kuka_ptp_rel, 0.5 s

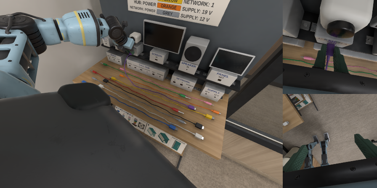R joints 153 56 -103 113 114 -98 56, 434 -276 306, 0 0 -100, 0 -100 0, 110. L joints 131 75 -112 90 74 -52 35, 593 554 140, 54 14 -83, 24 -97 0, 17. Torso joints 392. Base. Head 44 50. Camera 175 54 510, 46 45 -77, 70 -71 0

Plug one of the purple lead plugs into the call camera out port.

R: PTP_REL {A1 -0.08, A2 -0.17, A3 -0.03, A4 -0.19, A5 -0.02, A6 0.03, A7 -0.04}
L: PTP_REL {A1 -0.12, A2 -0.10, A3 0.03, A4 -0.37, A5 0.52, A6 0.09, A7 -0.40}
L: GRIP(32.0)
SET_base({forward -0.4, left -0.2, turn_left 0.05})
